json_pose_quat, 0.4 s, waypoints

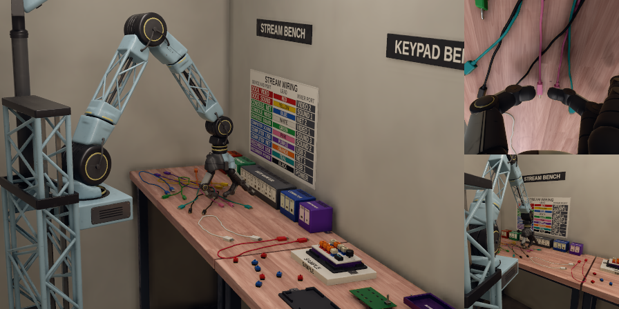R 621 18 35, 1 -2 -100, 98 -19 2, 20, tips 0 -23 158, 30 125 157, 0 21 160, -30 122 159. Base. Camera -902 -2157 818, 57 79 -23, 81 -59 1
{"arm": {"position": [0.621, 0.018, 0.035], "rotation": [0.012, 0.771, 0.636, -0.002], "gripper": 0.020, "thumb": [0.000, -0.023, 0.158], "index": [0.030, 0.125, 0.157], "middle": [0.000, 0.021, 0.160], "ring": [-0.030, 0.122, 0.159]}, "base": [0.000, 0.000, 0.000]}

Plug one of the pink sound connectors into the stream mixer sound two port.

{"arm": {"position": [0.618, 0.021, 0.020], "rotation": [0.111, 0.753, 0.645, -0.065], "index": [0.030, 0.124, 0.157], "middle": [0.000, 0.020, 0.160], "ring": [-0.030, 0.126, 0.156]}}
